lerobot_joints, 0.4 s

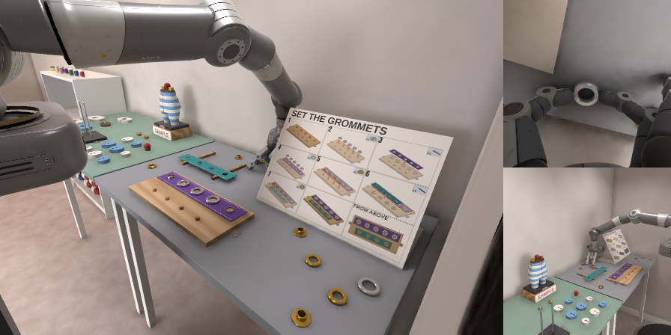R joints 11 81 40 51 -67 71 -109, 779 68 9, 0 0 -100, -41 91 0, 35, tips 0 -31 157, 30 116 164, 0 27 160, -30 116 164. Torso joints 864. Camera 108 -553 435, 59 70 -41, 77 -64 1
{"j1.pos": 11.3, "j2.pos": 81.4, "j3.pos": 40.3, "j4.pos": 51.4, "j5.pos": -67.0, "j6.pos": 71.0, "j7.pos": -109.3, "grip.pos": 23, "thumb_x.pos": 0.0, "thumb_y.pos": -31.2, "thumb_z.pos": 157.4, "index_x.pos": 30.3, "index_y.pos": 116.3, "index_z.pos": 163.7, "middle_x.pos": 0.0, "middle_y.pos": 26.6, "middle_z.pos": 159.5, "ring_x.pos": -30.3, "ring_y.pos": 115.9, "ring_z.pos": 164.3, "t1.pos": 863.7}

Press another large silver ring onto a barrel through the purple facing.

{"j1.pos": 10.8, "j2.pos": 76.1, "j3.pos": 40.0, "j4.pos": 56.7, "j5.pos": -65.5, "j6.pos": 71.4, "j7.pos": -99.8, "grip.pos": 12, "thumb_x.pos": 0.0, "thumb_y.pos": -27.8, "thumb_z.pos": 156.9, "index_x.pos": 30.3, "index_y.pos": 106.3, "index_z.pos": 170.0, "middle_x.pos": 0.0, "middle_y.pos": 23.2, "middle_z.pos": 158.5, "ring_x.pos": -30.3, "ring_y.pos": 105.9, "ring_z.pos": 170.1, "t1.pos": 863.7}
